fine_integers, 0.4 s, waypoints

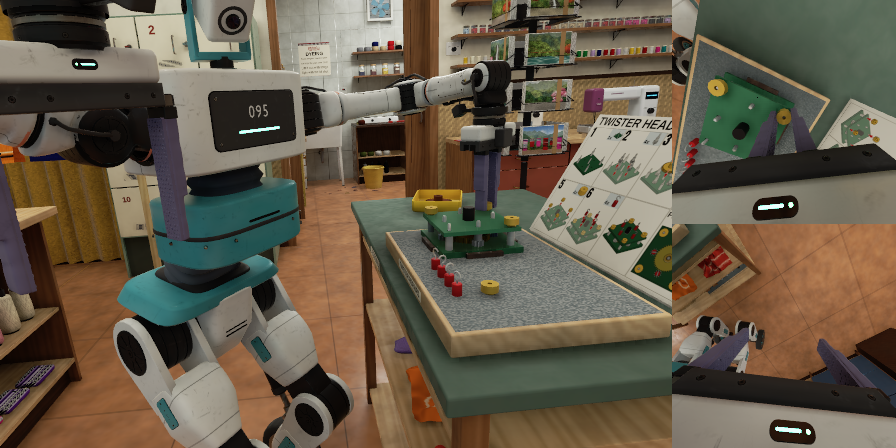R 331 -386 219, 0 0 -100, 0 -100 0, 128. L 446 356 100, 0 0 -100, 30 96 0, 25. Base. Camera 707 -564 333, -56 78 -28, 82 57 -6
33061,-38599,21852,31415,-18,-3,12800,44623,35641,9997,4704,31038,-36,2522,0,0,0

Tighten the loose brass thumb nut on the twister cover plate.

33006,-38638,21856,31416,-18,1,12800,44624,35641,9997,6380,30742,-38,4222,0,-4,3
